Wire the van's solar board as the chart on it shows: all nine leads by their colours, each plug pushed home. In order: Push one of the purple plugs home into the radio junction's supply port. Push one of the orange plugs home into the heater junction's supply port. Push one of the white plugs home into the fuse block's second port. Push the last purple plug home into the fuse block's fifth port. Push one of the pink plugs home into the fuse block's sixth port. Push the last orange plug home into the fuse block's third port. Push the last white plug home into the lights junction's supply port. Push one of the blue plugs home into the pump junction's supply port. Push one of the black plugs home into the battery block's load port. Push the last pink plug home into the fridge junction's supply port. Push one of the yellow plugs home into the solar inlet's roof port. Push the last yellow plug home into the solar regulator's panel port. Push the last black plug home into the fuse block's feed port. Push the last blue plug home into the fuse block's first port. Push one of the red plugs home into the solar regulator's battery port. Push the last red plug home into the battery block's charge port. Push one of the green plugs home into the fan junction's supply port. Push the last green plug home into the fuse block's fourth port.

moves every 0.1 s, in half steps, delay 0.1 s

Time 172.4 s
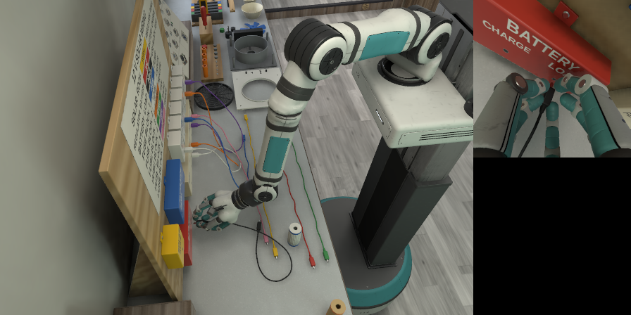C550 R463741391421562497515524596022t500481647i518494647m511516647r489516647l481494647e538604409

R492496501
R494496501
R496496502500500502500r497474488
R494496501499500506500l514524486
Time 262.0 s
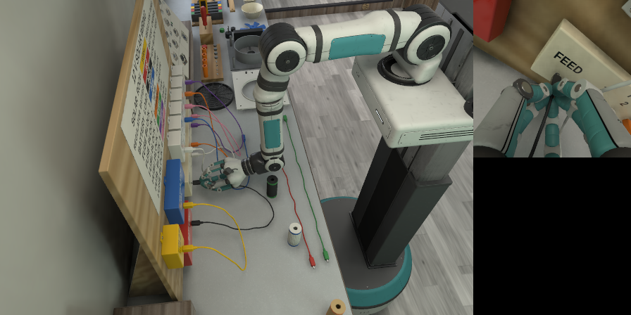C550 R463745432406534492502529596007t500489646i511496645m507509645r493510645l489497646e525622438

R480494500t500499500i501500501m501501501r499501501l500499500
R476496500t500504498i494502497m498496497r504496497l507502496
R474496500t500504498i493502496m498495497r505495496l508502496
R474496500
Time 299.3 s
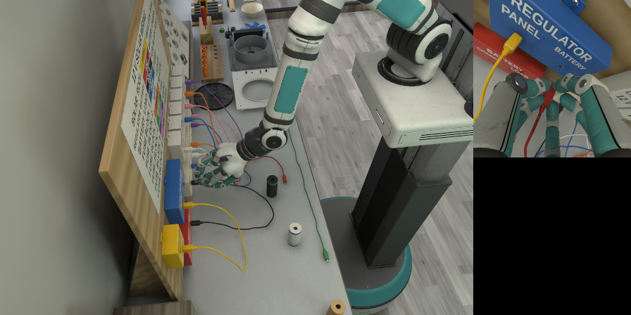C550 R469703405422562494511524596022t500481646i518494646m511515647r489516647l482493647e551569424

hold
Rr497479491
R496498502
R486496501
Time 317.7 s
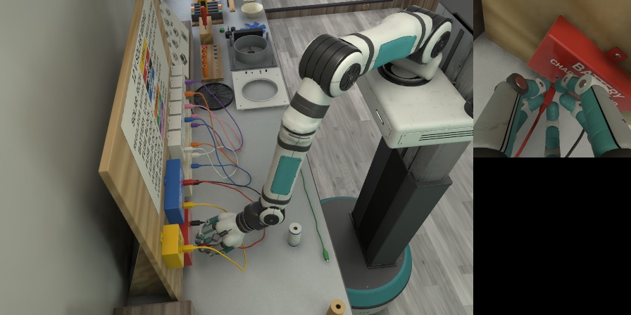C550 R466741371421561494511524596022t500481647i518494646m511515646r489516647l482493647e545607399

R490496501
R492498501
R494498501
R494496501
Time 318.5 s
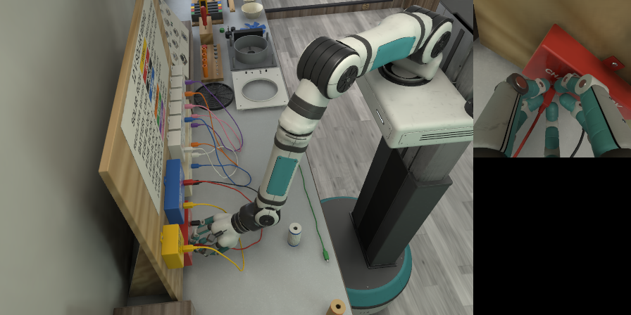C550 R463740371419558494510525596022t500481647i518494646m511515646r488516647l481493647e544609400

R496498502496500528500r498480492
R496496502498500528500
R496494500498500520500r499479492
R494494499l511518491
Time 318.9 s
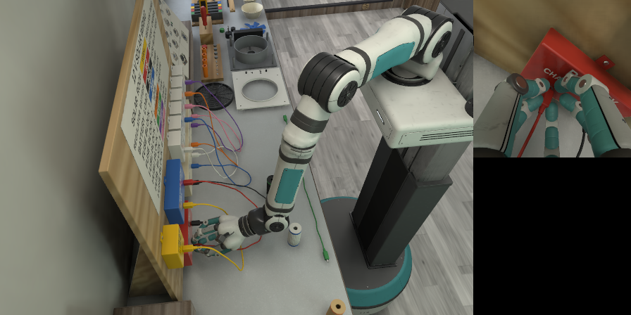C550 R463740371410543493505528596023t500481647i518494646m511515646r487516647l480494647e544616397

hold
Rr500478491l512518491
Rt500503499i499500500m499499500r500488495l507510495
R494496501t500502499m500499500r502494498l504503498
R496496502t500503499i497501499m498497499r503493497l506504497
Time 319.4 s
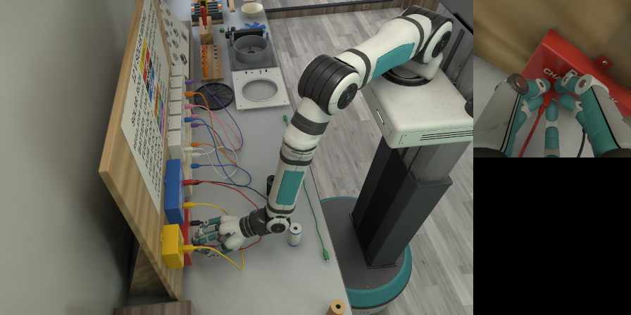C550 R463740371409542493505528596022t500482647i517494646m510515646r487517647l480493647e545617397

Rt500499499i500500499m500500499r502496498l503502498
R502498502t500494500i505498500m503505500r498501499l497501499
R510500503t500490501i509497501m506508501r495505500l493500500
R516502503500500504500t500491501i509497501m506508501r494505500l493500500
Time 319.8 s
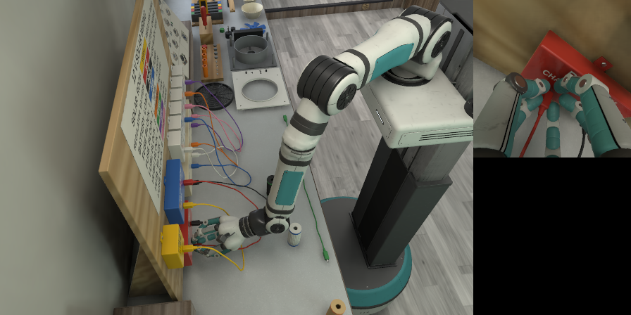C550 R463740371409541493505528596024t500480646i519494646m511516646r489518647l480492646e544617397

R524508504500498506500r495504500l494500501
R526512504500500506500t500503500i498501500m499498500r501498500l501501500
R522514504499500508500t500508500i493502500m496494500r505494500l506502500
R518512503499500508500t500511500i489504500m493491500r507491500l510503500
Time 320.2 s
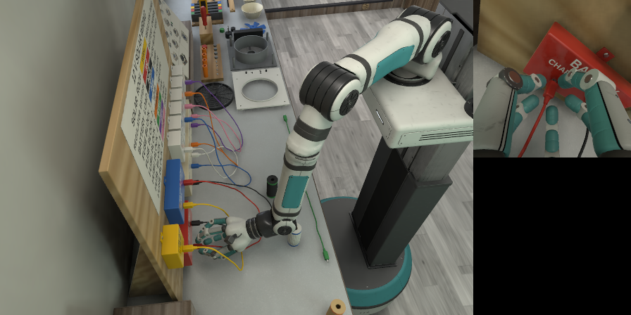C550 R467742371407537492503529596034t500475647i524492647m515520647r485521647l475492647e546620395

R510510503499500506500t500511500i489504500m493491500r507490500l511503500
R504508502t500505500i495502500m497496500r503495500l505501500
R502506502t500504500i495501500m497496500r503495500l505502500
Rt500503499i496501498m498497498r502497498l504501498
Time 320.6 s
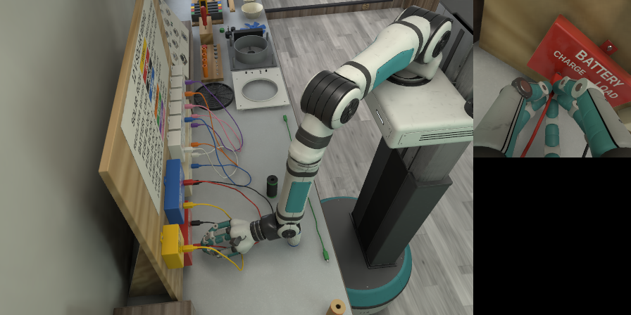C550 R469745371406534492502529596013t500486647i514496647m509512647r491512647l485495647e546625394

R500496502t500506497i492503496m495493496r505493496l508503496
R496494502t500501500i499500500m499499500r501499500l502501500
R490492501l501500501
R486492501t500499501
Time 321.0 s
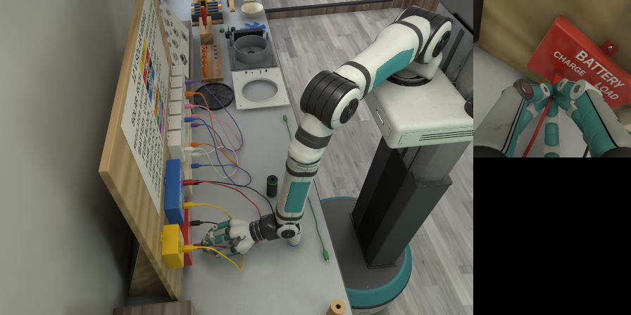C550 R468745371406534492502529596007t500489646i511496647m507510646r493509646l488497646e546625394

R482496500
R478496500
R476496502t500499500i499500499
R474496502m501498499l502500499
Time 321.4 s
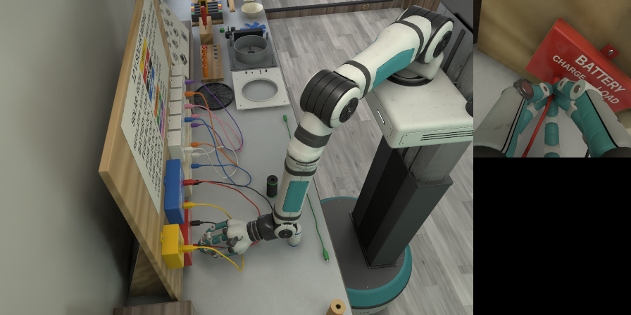C550 R466744371406534492502529596009t500489646i512496647m506511647r492510647l487496647e546625395

Rm501497499r501499499
R484498499m501497499l503501499
R490498499m501498500l505502500
R496498500t500499500i502499500m502500500r500502500l498500500
R498498500t500495500i506498500m504503500r497506500l494498500
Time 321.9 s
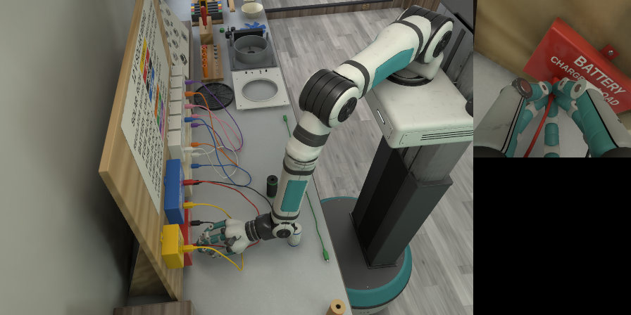C550 R465744371406534492502529596010t500486647i512496647m507512647r492510647l488496647e545625395

R500498502t500490499i510497499m507506499r494509499l489496498
R504498502t500488499i512496500m510510499r491513500l484495499
R510496503t500489500i511496501m508510500r492511501l486495500
R514486503500500496500t500491501i509497501m506509501r494508501l490497501
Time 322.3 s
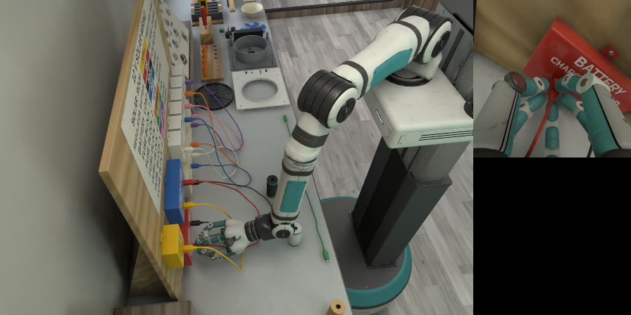C550 R465745371406534492502529596027t500478646i520494646m513517646r487517646l480493646e545625395

R516474503501500492500
R520460504501500492500m501502500
R524454504501500492500
R516468503
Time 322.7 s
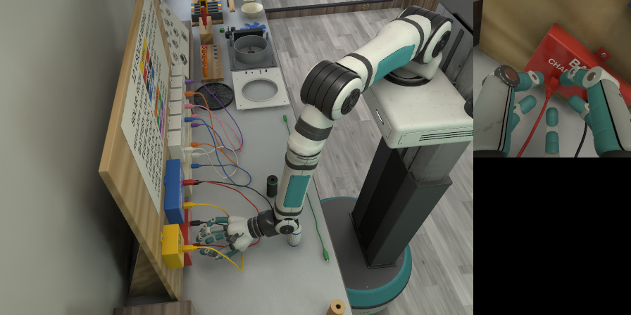C550 R469740371408538492503528596046t500469647i529491647m518525647r482525647l471491646e546617395

hold
hold
hold
hold
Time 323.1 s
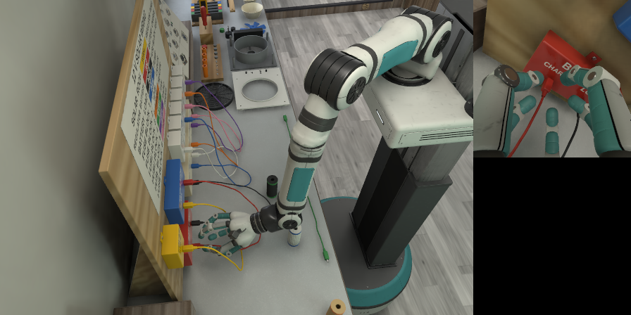C550 R470736372409540492504528596046t500469647i529490647m518525646r482525647l470491646e547612395

hold
R502496504
R502496504
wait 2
R534480505500490498500
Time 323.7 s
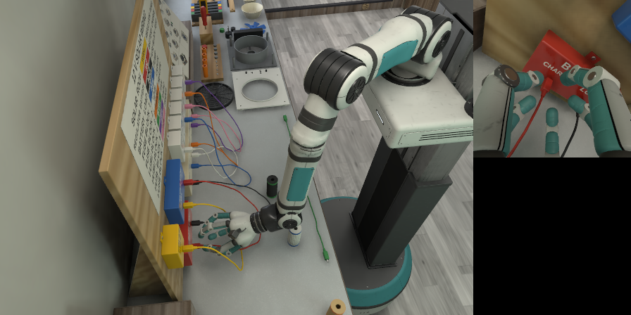C550 R470736372409540492504528596046t500469647i529490647m518525646r482525647l470491646e547612395

R563464509500478496500
R577458510500470496500
R581464511500464496500
R581472511500462496500
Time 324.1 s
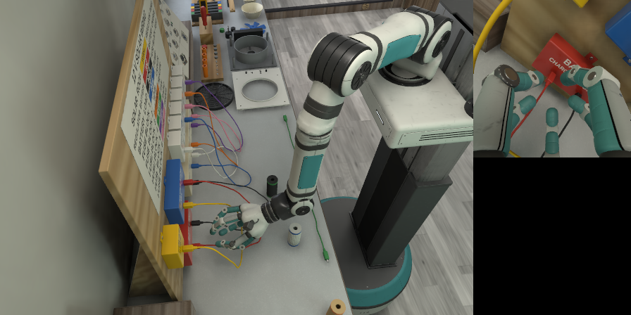C550 R482730373412543480491528596046t500469647i529490647m518525646r482525647l470491646e548603396

R577478512500462496500
R575482510500462496500
R577484510502462496500
R579490511502462494500
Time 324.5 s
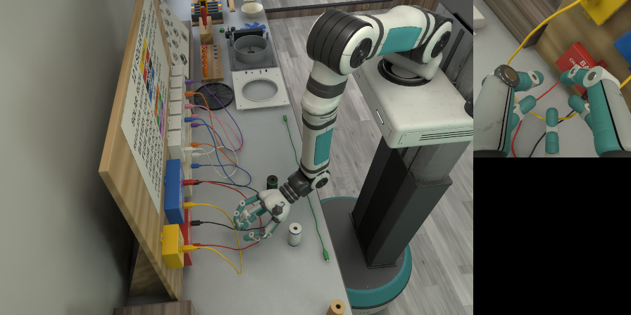C550 R499725374423546456465527590046t500469647i529491647m518525646r482525647l470491646e547595401

R579492513502462494500
R583496513502462496500
R587500515504462496500
R591508518504462496500
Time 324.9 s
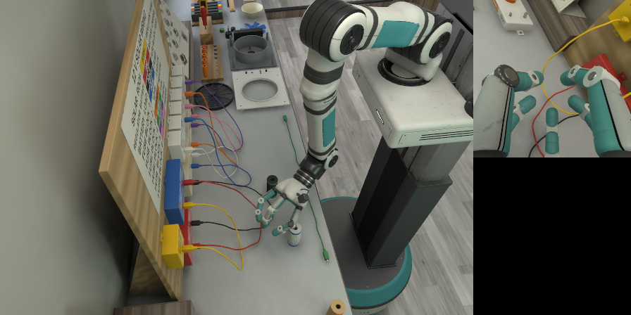C550 R518724376439550438443527577046t500469647i529491647m518525646r482525647l470491646e544592407

R591512518504462494500
R589518519506462495500
R585524521506462497500
R579528521504462498500
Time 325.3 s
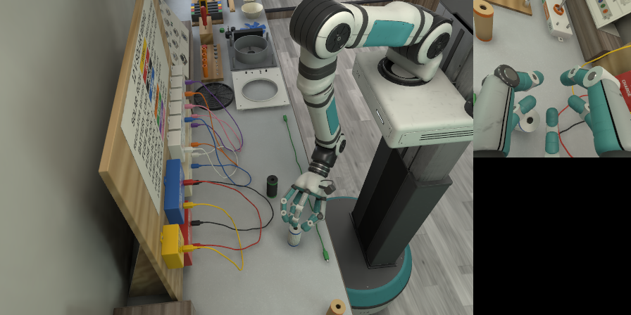C550 R538727379460555426424526560046t500469647i529491647m518525646r482525647l470491646e540594413

R573534518504462498500
R567540514506462499500
R559546509506462499500
R550552504504464498500
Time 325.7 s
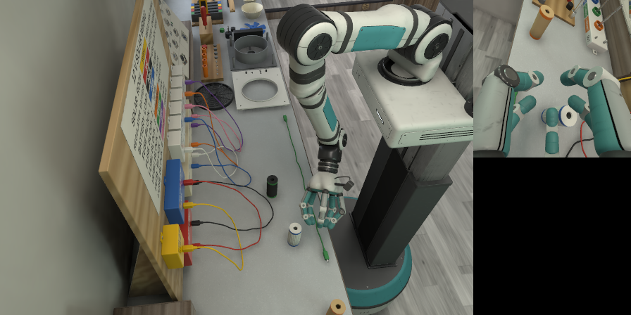C550 R555734382483558421411525537046t500469647i529491647m518525646r482525647l470491646e534602418

R540552497504466498500
R531546493504472498500
R521538492504480500500
R510520497502490500500
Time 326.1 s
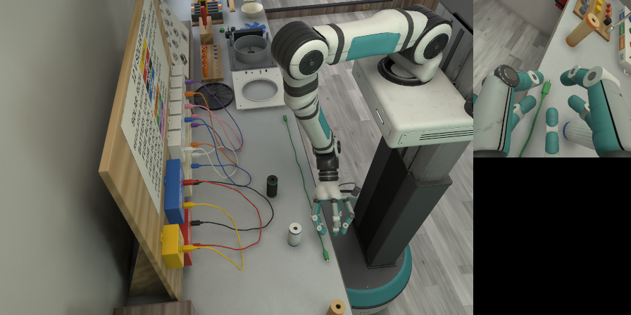C550 R564746381503561421404525515046t500469647i529491647m518525646r482525647l470491646e532612418

hold
hold
R502498502
R500500498
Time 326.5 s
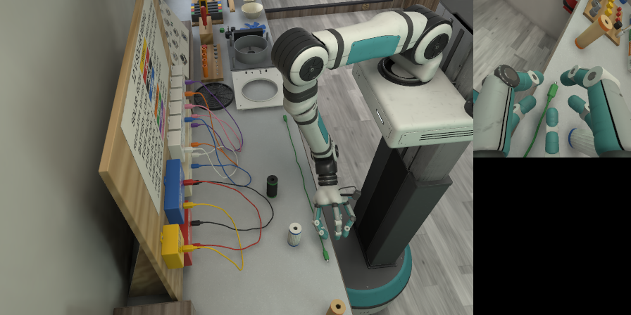C550 R565749381507562421404525511046t500469647i529491647m518525646r482525647l470491646e532614417

R491512483500498500500
R481524466500496500500
R477532462500496500500
R481536466500496500500
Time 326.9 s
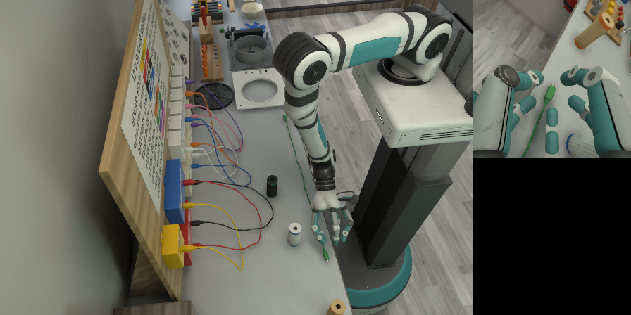C550 R563752377508562422404525510046t500469647i529491647m518525646r482525647l470491646e534615414

R490534481
R499528494t500503499i498501500m499499500r501498500l501500500
R500516500t500506499i495502500m497496500r503496500l504501500
R500506502r503496500
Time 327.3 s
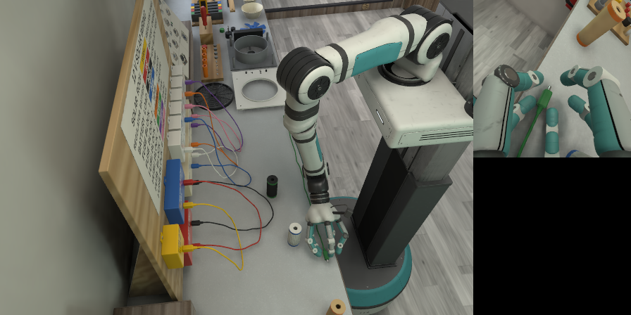C550 R560760371510562422403525508046t500469647i529491647m518525646r482525647l470491646e535622410

R502504502t500505500i495502500m497496500r502496500l504502500
Rt500504500i494502500m497496500r502496500l504502500
R502502500t500504500m497496500r502496500
Rt500504500i494502499m497496500r502496500l503502500
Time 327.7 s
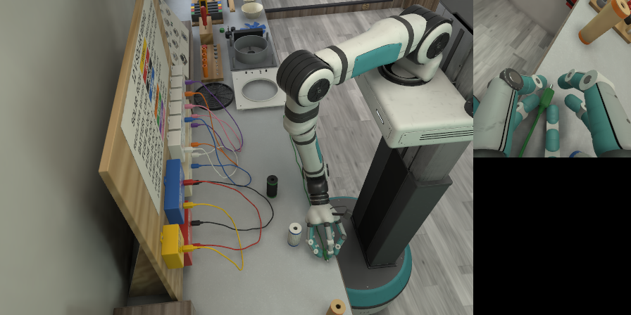C550 R560761372509562422403525508033t500476646i523493647m515520647r486520646l476491646e535623410

R502500502t500504500i494502499m497496500r502496500l503502500
R502502502t500504500i495501500m497496500r499500500l498501500
R502500502t500504500i496501500m497496500
R502496500t500501500i499500499m499499499r501497499l501502500
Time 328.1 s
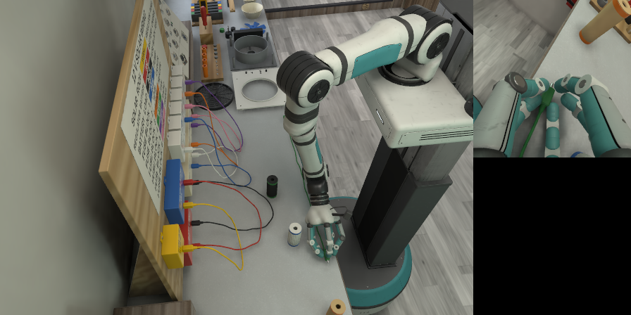C550 R560761371510562422403525508024t500481646i517495646m512516647r489518647l480492646e535623410

R502492500t500499500i502499500m500501500r501497500l503503501
R502486502r501496500l504503501
R504476500l505503500
R508464495r500496499l504504499
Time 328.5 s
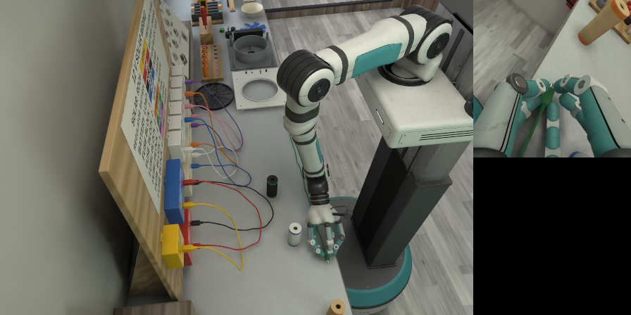C550 R560760371509562422403525508022t500481646i517494646m511515646r489518647l480492647e535622410

R513452491r500495499l504504499
R515442491l504504498
R517436491r500494498
R517436489l504505498
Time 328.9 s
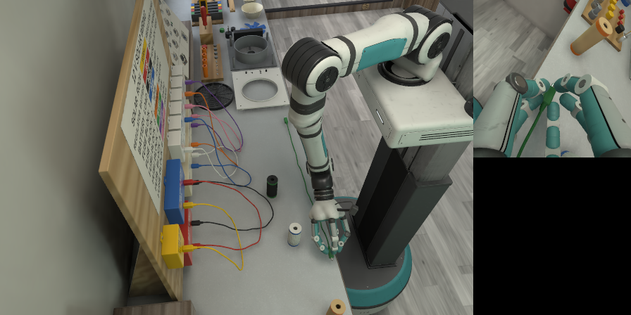C550 R562750369509562422403525508023t500481646i518494647m511515647r489518648l481492648e538612407

R510460495r499494498l503505498
Rr499493498l503506497
R500498502
Rr499493497
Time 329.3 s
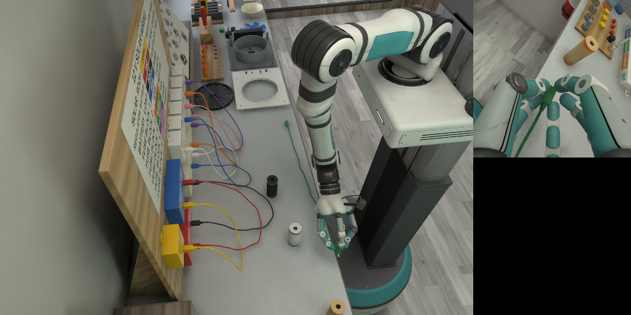C550 R565741368509562422403525508022t500481646i518494647m511515647r490517647l482492648e541603405

Rl503507497
Rr498492497
hold
hold
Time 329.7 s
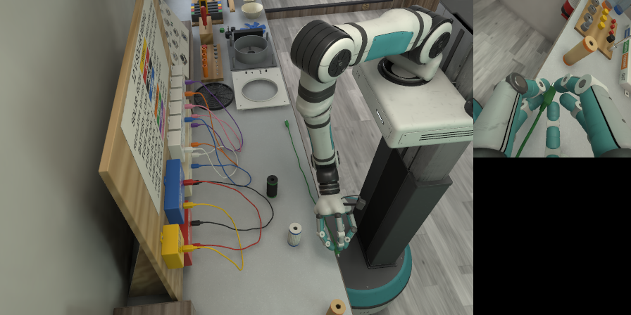C550 R564741368509562422403525508022t500481646i518494647m511515647r490517647l482492647e541603405

R495490534500508500500l503508498
R489478565500514502500r498491497
R483472585498518502500l503509498
R482470593498520500500l503509497
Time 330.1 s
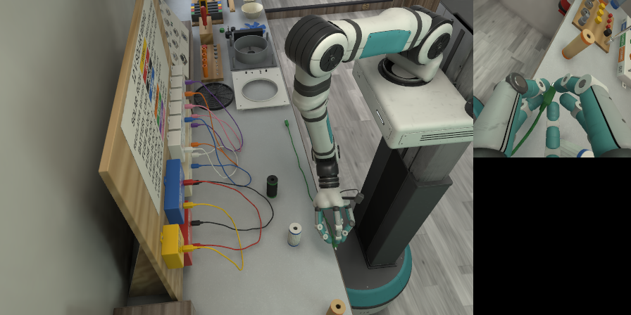C550 R563739375505562422404524513022t500481646i518494647m511515647r490517647l482492647e537602412

R482470595500522500500r498491497
R482470595500522500500
R482470595500522500500r497490497l504510497
R482468595500522500500
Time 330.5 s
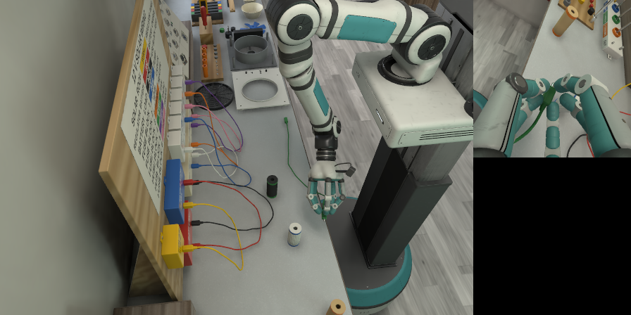C550 R558733395492561421407524529022t500481646i518494647m511515647r489517647l481493647e529599439

R482470595500522500500
R480470595500522500500
R480470595500520498500
R480470595500520498500r498489496l505511496
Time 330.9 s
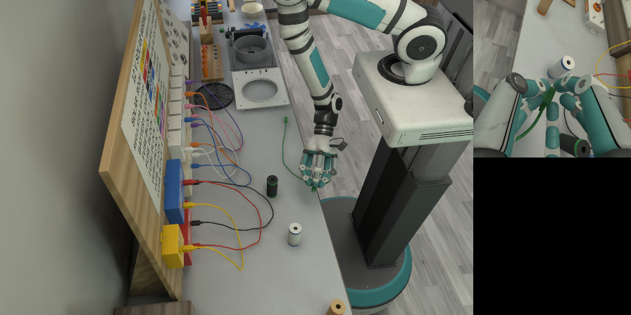C550 R553726417478561424414524544022t500481646i518494647m511515647r489517647l481493647e532593473

R478470594502522500500
R476470592502524500500
R469468586500528500500
R459466581500530500500r498488496l506512495
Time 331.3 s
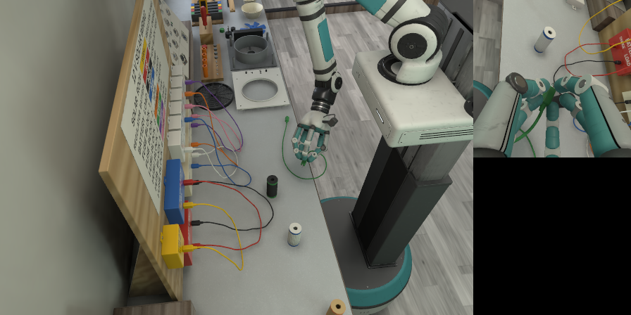C550 R547720438466562429423524558022t500481646i518494647m511515647r489517647l481493647e548582497

R450464570500532500500
R445466558500534500500
R440468541500534500500
R435470529500536500500r498487495l506512495
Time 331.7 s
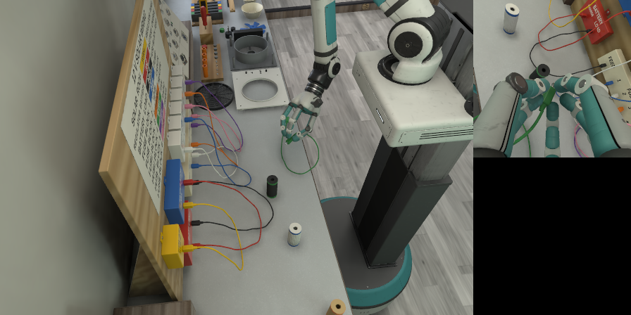C550 R536712454450561439439525575022t500481646i518494647m511515647r489517647l481493647e559572500

R430472516500536502500
R429474508500536502500
R428474502502536500500l506513495
R426474498502536500500r498486495
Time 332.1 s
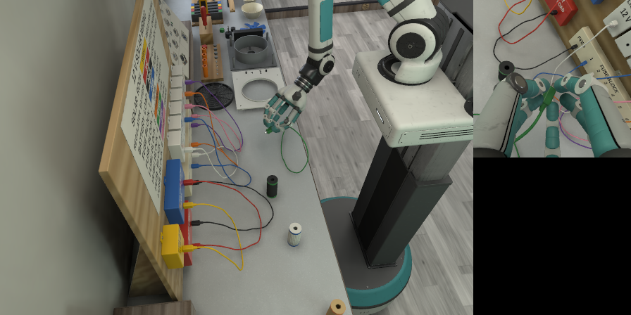C550 R520706459435561455462525589022t500481646i518494647m511515647r489517647l481493647e558566490

R424474494500536502500
R422476492500536502500
R416480491502534500500l507513495
R411484489502534500500l507514495
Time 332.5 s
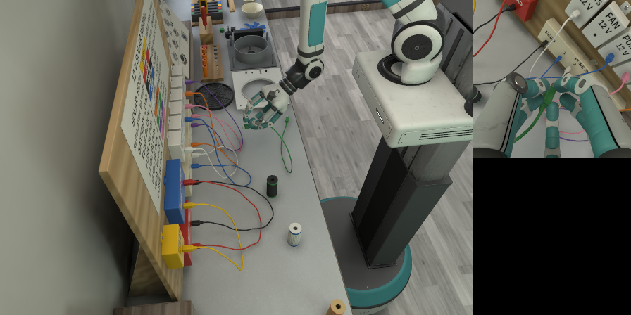C550 R502701459425561474487525596022t500481646i518494647m511515647r489517647l481493647e556561473

R407492484500528500500r498485495
R407504482500522500500l507514494
R411512487502514502500
R421514489
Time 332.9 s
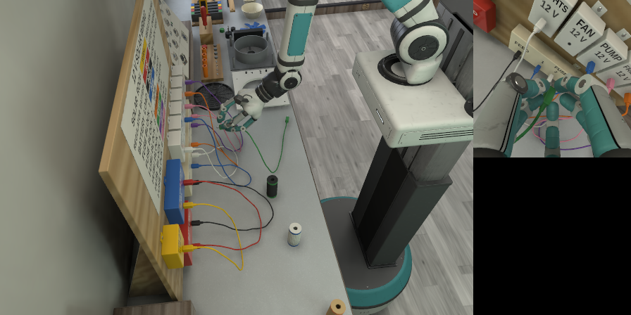C550 R481699456422562491508525597022t500481646i518494647m511515647r489517647l481493647e552561460

R436512495500502500500r498484494
R456510498
R478504498l507515494
hold
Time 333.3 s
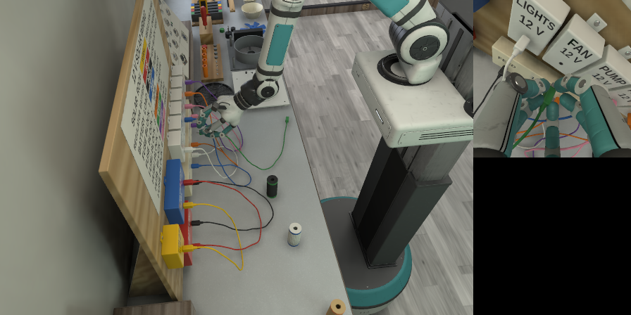C550 R466703454422562493511524596022t500481646i518494647m511515647r489517647l482493647e546567457

Rr498484493l507515493
hold
R502500502r498483493
hold
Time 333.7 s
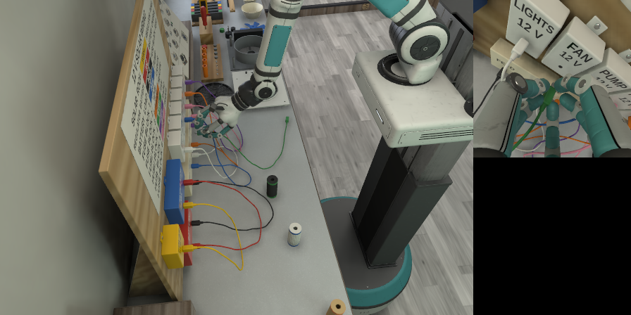C550 R465703454421562493511524596022t500481646i518494647m511515647r489516647l482493647e546567457

hold
Rr497483493l507516493
R500498502
R492496499
R482496498l508516493
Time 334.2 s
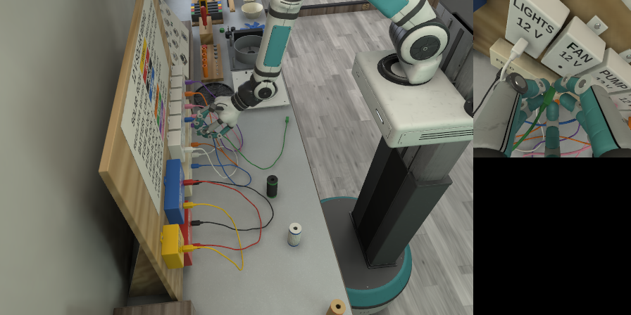C550 R465703454421562493511524596022t500481646i518494647m511515647r489516647l481493646e546567457

R478498498
R476498498
R480498498r497482493l508517493
R486498501
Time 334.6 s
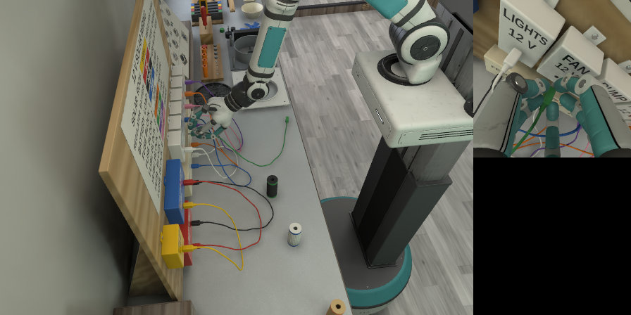C550 R459703453422562493511524596022t500481646i518494647m511515647r489516647l481493646e545568456

R490498501
R492498501
R494498501
R496498502
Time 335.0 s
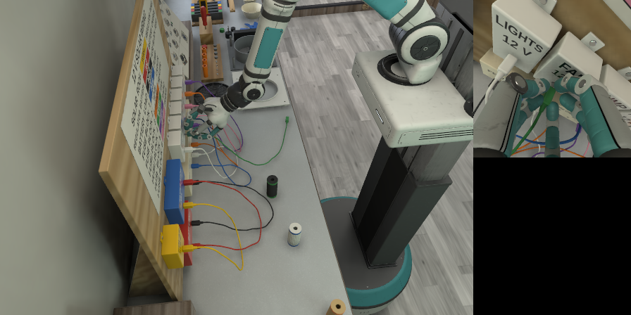C550 R457703453422562493511524596022t500481646i518494647m511515647r489516647l481493647e544569456

R496498502500500504500l509518493
R496498502499500508500
R496498502498500518500r497481493
R496498502498500526500
